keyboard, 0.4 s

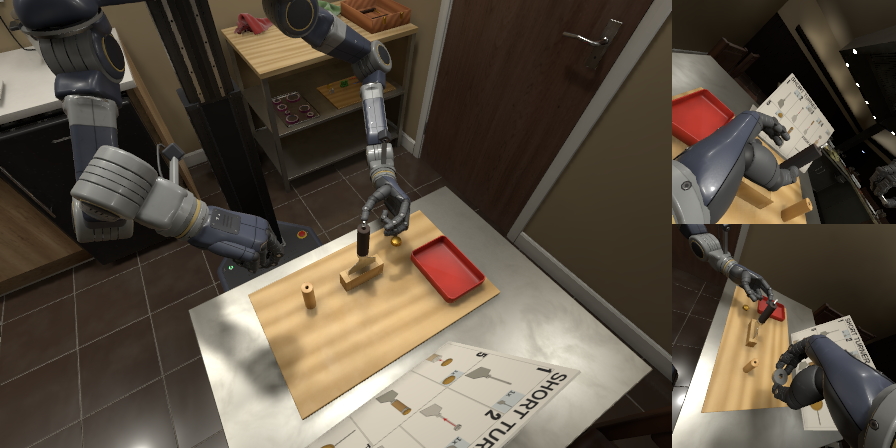R -155 464 298, -1 100 0, 100 0 9, 20, tips 15 30 124, 24 65 126, 6 65 125, -10 42 56, -22 42 51. L 68 549 441, -58 0 -82, -82 0 58, 42, tips 15 -19 124, 24 -76 125, 6 -76 125, -10 -40 66, -21 -39 59. Base. Camera 1521, -3 78 62, 100 4 0

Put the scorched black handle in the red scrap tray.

R> x15 L> a24 f2 s35 x13 thumb 0 -5 0 index 0 3 1 middle 0 4 1 ring 0 -1 0
